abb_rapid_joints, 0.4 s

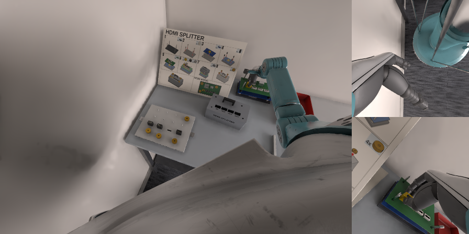R joints 14 36 22 72 16 -61 21, 435 -637 934, 3 -1 -100, 69 -72 3, 9, tips 14 35 123, 21 59 125, 3 59 125. L joints -34 12 -9 79 10 -49 6, -23 258 643, -71 0 -70, -70 3 71, 96, tips 15 12 123, 21 -106 124, 4 -106 125. Torso joints 437. Base. Head -26 57. Camera 92 -26 1480, 49 -23 -84, -43 -90 0
T_ROB_R: MoveAbsJ [13.8,36.3,22.2,72.1,16.2,-61.1,20.6], vmax, fine, tool0;
T_ROB_R: g_MoveTo 8.8;
T_ROB_R: Set_thumb [14.3,35.1,123.2];
T_ROB_R: Set_index [20.6,58.5,124.9];
T_ROB_R: Set_middle [2.5,59.3,124.7];
T_ROB_L: MoveAbsJ [-34.0,12.2,-9.2,79.2,9.6,-49.3,6.5], vmax, fine, tool0;
T_ROB_L: g_MoveTo 96.0;
T_ROB_L: Set_thumb [15.1,12.0,123.1];
T_ROB_L: Set_index [21.2,-105.7,124.2];
T_ROB_L: Set_middle [4.1,-106.2,125.3];
Set_torso [437.2];
Set_base [0.0,0.0,0.0];
Set_head [-25.5,57.4];

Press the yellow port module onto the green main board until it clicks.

T_ROB_R: MoveAbsJ [14.2,36.0,21.6,70.3,16.3,-60.9,20.3], vmax, fine, tool0;
T_ROB_R: g_MoveTo 0.0;
T_ROB_R: Set_thumb [22.5,80.8,94.3];
T_ROB_R: Set_index [18.8,26.1,106.3];
T_ROB_R: Set_middle [4.8,41.9,116.1];
T_ROB_L: MoveAbsJ [-34.1,12.1,-9.2,79.8,9.3,-49.8,6.7], vmax, fine, tool0;
Set_torso [436.3];
Set_base [-0.1,0.1,0.0];
Set_head [-25.4,57.4];
